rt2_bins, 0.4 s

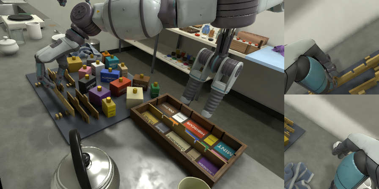R 592 -572 1163, 0 0 -100, 100 0 0, 119, tips 21 -14 152, 30 130 154, 6 130 155. L 885 -135 977, 10 0 -100, -100 0 -10, 0, tips 22 -47 153, 34 -67 155, 9 -67 154. Base. Camera 1029 478 1339, -57 -59 -56, -76 64 10

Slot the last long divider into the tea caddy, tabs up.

0 128 128 128 128 128 128 0 128 128 128 128 128 128 128 128 128 121 137 169 128 128 126 255 128 128 128 128 129 128 128 128 128 128 128 128
